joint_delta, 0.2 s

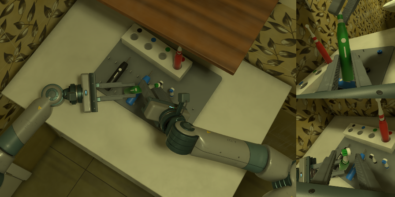R joints 69 47 -65 129 38 -73 -82, 669 -145 1022, 77 31 -55, -5 -84 -54, 46. L joints 50 22 -54 78 -55 45 -92, 694 -83 930, 10 -99 -9, -95 -7 -30, 26. Torso joints 664. Base. Camera 234 -137 2109, 34 0 -94, -1 -100 0

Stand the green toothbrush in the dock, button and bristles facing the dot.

R502495496509489490499500 L501502502500510513505474 B500500500
